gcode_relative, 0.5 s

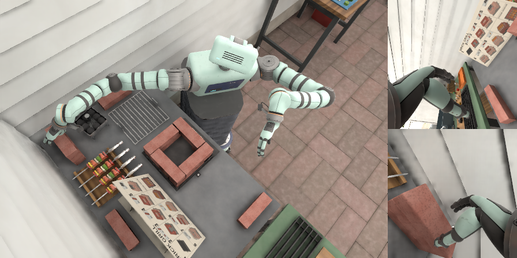R 229 -837 173, -27 -17 -95, 53 -85 0, 73, tips 13 -3 104, 20 82 106, 6 82 106. L 541 31 351, 51 5 -86, -61 73 -32, 72, tips 13 3 105, 20 -82 105, 6 -82 105. Base. Camera 812 -387 1295, -40 15 -91, 23 97 6

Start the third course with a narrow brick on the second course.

T1 G91 G1 X-0.1 Y0.8 Z-19.7 A0.5 B-0.3 C-1.0 S71.7
T1 M100 (thumb) 0.0 2.0 0.1
T1 M100 (index) -0.1 -1.5 0.3
T1 M100 (middle) 0.5 -1.2 0.0
T2 G91 G1 X0.0 Y0.0 Z0.0 A0.0 B0.0 C0.0 S71.9
